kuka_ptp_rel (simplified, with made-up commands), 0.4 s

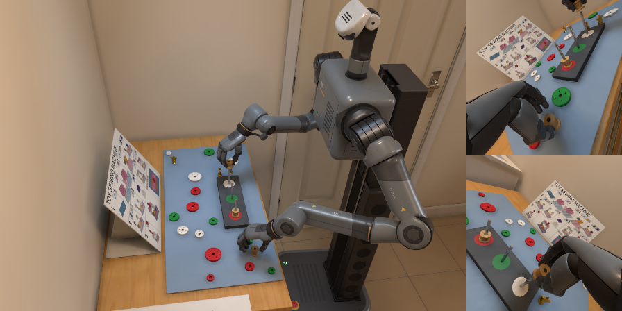R joints -11 18 -31 131 0 -73 15, 441 -111 142, 5 1 -100, 94 33 5, 13, tips 16 31 123, 25 63 125, 6 59 124, -13 55 121. L joints -29 47 -22 129 20 -40 11, 376 237 51, 6 -2 -100, -90 44 -6, 36, tips 17 -21 124, 26 -73 124, 6 -73 124, -15 -73 121. Torso joints 757. Base. Camera 541 1135 1181, -7 -78 -63, -100 8 2

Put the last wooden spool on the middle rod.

R: PTP_REL {A1 -0.81, A2 0.13, A3 -0.19, A4 -1.57, A5 -0.36, A6 2.34, A7 -0.01}
R: GRIP(0.0)
L: PTP_REL {A1 0.61, A2 -1.38, A3 -1.36, A4 -3.14, A5 -0.89, A6 2.07, A7 -0.79}
L: GRIP(25.1)
L: SET_thumb({thumb_x -0.2, thumb_y -5.6, thumb_z 0.0})
L: SET_index({index_x 0.3, index_y 4.5, index_z 0.1})
L: SET_middle({middle_x 0.0, middle_y 4.7, middle_z 0.1})
L: SET_ring({ring_x 0.2, ring_y 4.0, ring_z 0.0})
